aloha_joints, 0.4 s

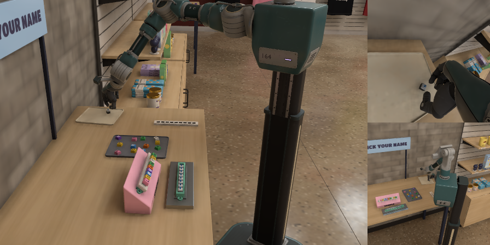R joints 66 101 -116 86 52 -53 125, 186 -705 30, 0 0 -100, -35 -94 0, 11, tips 18 29 107, 17 65 108, 6 44 74, -10 40 66, -21 39 60. Torso joints 775. Base. Camera 1329 456 678, -76 -51 -41, -56 83 2
[1.146, 1.759, -2.018, 1.503, 0.909, -0.920, 2.173, 0.11, 0.018, 0.029, 0.107, 0.017, 0.065, 0.108, 0.006, 0.044, 0.074, -0.010, 0.040, 0.066, -0.021, 0.039, 0.060, 0.775, 0.000, 0.000, 0.000]

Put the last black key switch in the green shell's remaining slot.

[1.140, 1.739, -2.028, 1.458, 0.929, -0.900, 2.171, 0.12, 0.017, 0.029, 0.107, 0.017, 0.065, 0.108, 0.006, 0.044, 0.073, -0.010, 0.040, 0.066, -0.021, 0.039, 0.060, 0.775, 0.000, 0.000, 0.001]
